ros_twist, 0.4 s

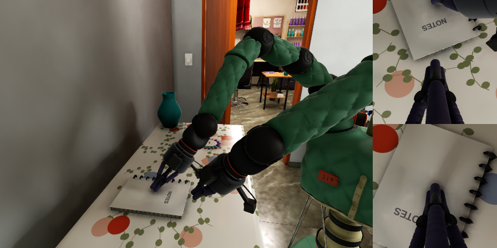R 752 -303 31, 60 -23 -76, 5 -95 32, 2. L 698 -162 70, 23 -60 -77, -67 -67 32, 2. Camera 985 213 451, -53 -77 -36, -82 57 -2

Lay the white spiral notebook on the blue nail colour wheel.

right_twist: {linear: {x: -0.102, y: -0.008, z: 0.000}, angular: {x: 0.00, y: 0.00, z: 0.00}}
right_gripper: {position: 0.000}
left_twist: {linear: {x: 0.015, y: -0.031, z: -0.011}, angular: {x: 0.00, y: 0.00, z: 0.00}}
left_gripper: {position: 0.000}
